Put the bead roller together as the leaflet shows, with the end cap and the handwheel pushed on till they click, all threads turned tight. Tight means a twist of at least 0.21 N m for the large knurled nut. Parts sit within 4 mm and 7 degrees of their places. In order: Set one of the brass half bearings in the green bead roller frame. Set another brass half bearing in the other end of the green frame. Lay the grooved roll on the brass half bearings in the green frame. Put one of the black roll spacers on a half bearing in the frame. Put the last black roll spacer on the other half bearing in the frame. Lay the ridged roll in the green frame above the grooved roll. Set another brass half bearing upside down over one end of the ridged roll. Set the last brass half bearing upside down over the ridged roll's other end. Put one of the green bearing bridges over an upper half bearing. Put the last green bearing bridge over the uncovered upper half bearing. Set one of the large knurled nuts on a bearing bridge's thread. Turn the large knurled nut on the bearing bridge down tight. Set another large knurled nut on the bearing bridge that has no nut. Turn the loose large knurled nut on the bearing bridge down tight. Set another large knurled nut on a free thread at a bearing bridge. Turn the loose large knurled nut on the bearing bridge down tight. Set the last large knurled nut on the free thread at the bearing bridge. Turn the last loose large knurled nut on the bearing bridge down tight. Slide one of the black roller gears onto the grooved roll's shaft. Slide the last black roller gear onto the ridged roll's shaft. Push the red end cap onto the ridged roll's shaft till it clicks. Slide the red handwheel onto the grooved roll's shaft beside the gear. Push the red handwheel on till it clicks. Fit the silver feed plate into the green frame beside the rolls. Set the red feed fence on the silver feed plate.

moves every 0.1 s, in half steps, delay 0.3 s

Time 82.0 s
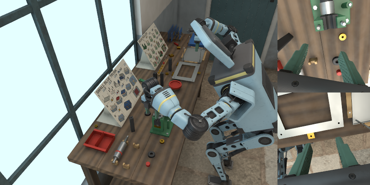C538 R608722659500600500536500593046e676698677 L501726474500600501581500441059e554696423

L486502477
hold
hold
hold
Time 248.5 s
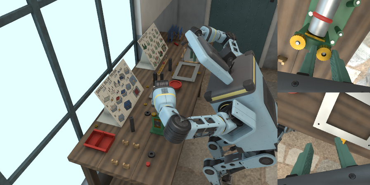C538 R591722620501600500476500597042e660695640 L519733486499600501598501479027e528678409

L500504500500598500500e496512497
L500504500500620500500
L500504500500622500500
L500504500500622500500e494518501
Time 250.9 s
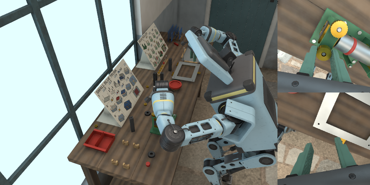C538 R591721620500600500476500597042e660694640 L519733486499600501533499594027e523694410

L500504500500614500500
L500504500500572500500
L500504502500526500500
hold
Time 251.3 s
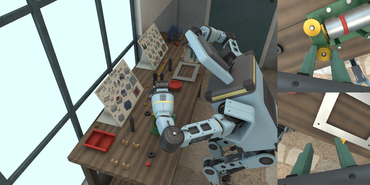C538 R591721620500600500476500597042e660695640 L519733486499600501590500544027e523695410

hold
L500500500
hold
hold
hold
L500500500500500500510
L500500500500500500507
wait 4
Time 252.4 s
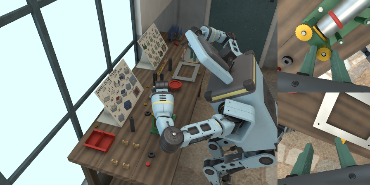C538 R591722620501600500476500597042e660695640 L519733486499600501597500524027e523696410

L500500500500482500500
L500500500500440500500
L500500502500402500500e502488498
L500500502500384500500
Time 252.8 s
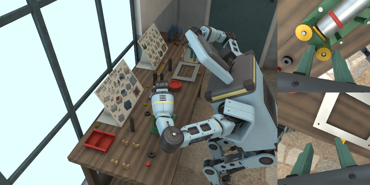C538 R591722620501600500476500597042e660695640 L519733486499600501597500524034e523696410

L500498500500380500500
L500500500500380500500e503488496
L500500500500380500500
L500500500500380500500
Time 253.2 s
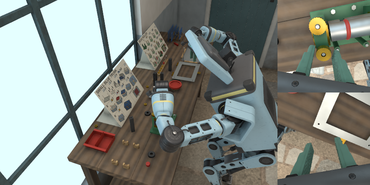C538 R591722620501600500476500597042e660695640 L519733486499600501564500577034e523695410

L500500500502380500500e505486497
L500500500502380498500
L500500500500380498500
R500498500500500502500 L500500500500380498500e502488498
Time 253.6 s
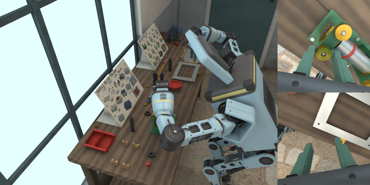C538 R591722620501600500476500597042e660695640 L519733486499600501470499595034e524692410

L500500500500380500500
L500500500500378500500
L500502500500380498500e504486501
L500500500500380498500
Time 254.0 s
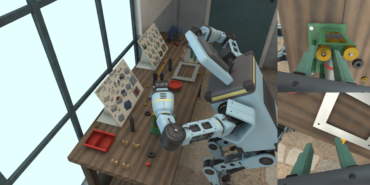C538 R591721620500600500476500597042e660695640 L519733486500600501411499546034e524690409

L500498500500380500500
L500498500500378500500e504484499
L500500500500378500500
L500500500500380498500
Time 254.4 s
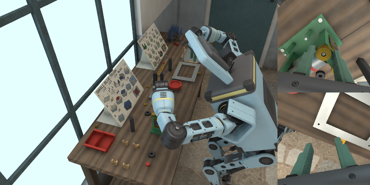C538 R591722620500600500476500597042e660695640 L519733486500600501414500450034e525687409

L500500500500380498500e505488497
L498500500500380500500
L500500500500380500500e506482499
L500500500502380500500
